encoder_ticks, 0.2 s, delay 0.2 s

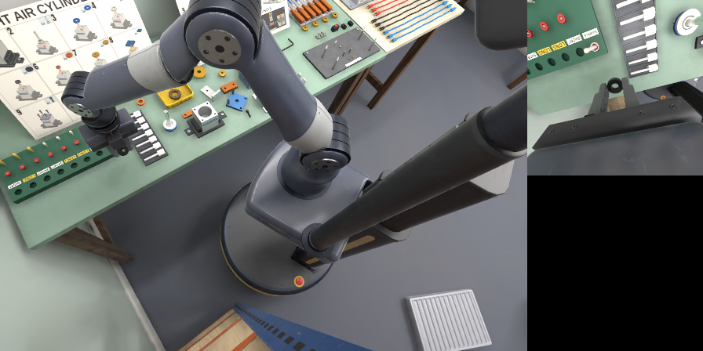R joints -28 45 79 0 56 51, 505 235 892, 1 1 -100, -39 -92 -1, 27. Torso joints 491. Base. Camera 76 396 1608, 10 -40 -91, -85 -52 13
1734,2557,2942,2050,2684,2626,27,491,0,0,2048

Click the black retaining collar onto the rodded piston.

1842,2474,3034,2050,2678,2517,0,491,0,0,2048
